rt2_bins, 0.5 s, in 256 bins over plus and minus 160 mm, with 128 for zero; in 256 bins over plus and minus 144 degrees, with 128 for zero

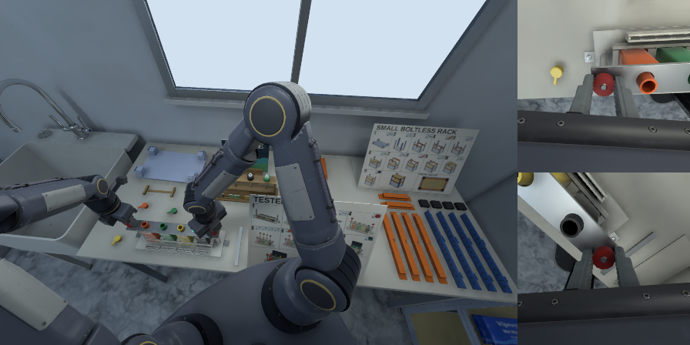R 347 0 128, -1 0 -100, 39 -92 0, 27. L 500 261 128, 0 0 -100, -62 -79 0, 25. Base. Head -25 52. Camera 41 -30 799, 56 -26 -79, -42 -91 0

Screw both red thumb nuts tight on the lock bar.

0 128 128 128 128 128 74 213 128 128 128 128 128 74 220 128 128 128 128 128
